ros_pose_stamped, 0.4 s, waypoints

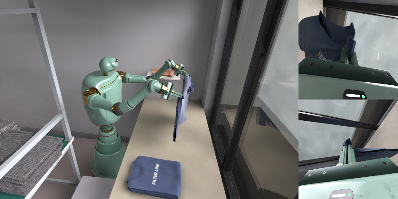R 741 -182 1348, 81 42 -42, -16 -52 -84, 3. L 702 407 1284, 82 21 -53, 52 12 85, 5. Base. Camera 896 -1243 1877, -29 83 -47, 94 33 1
right_pose: {position: {x: 0.7408, y: -0.1824, z: 1.3483}, orientation: {x: -0.791, y: 0.286, z: -0.368, w: 0.396}}
right_gripper: {position: 0.0027}
left_pose: {position: {x: 0.7016, y: 0.4074, z: 1.2844}, orientation: {x: 0.542, y: 0.688, z: 0.385, w: 0.292}}
left_gripper: {position: 0.0054}
base: {forward: 0.0000, left: 0.0000, turn_left: 0.000}

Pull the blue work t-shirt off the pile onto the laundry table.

right_pose: {position: {x: 0.7685, y: -0.1760, z: 1.3739}, orientation: {x: -0.746, y: 0.331, z: -0.408, w: 0.410}}
right_gripper: {position: 0.0018}
left_pose: {position: {x: 0.7393, y: 0.4161, z: 1.3175}, orientation: {x: 0.531, y: 0.675, z: 0.410, w: 0.308}}
left_gripper: {position: 0.0047}
base: {forward: -0.0003, left: -0.0002, turn_left: 0.001}
